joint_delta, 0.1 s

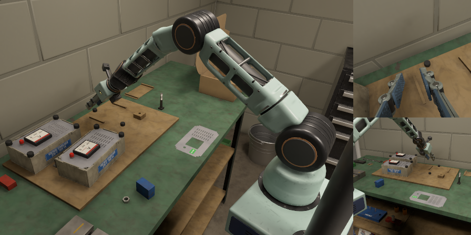R joints -6 55 -7 76 63 6 120, 828 40 99, 71 6 -70, 8 -100 -1, 38. Torso joints 398. Base. Camera -85 584 691, 55 -64 -53, -74 -67 5

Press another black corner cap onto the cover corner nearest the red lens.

R459583383380502561598500
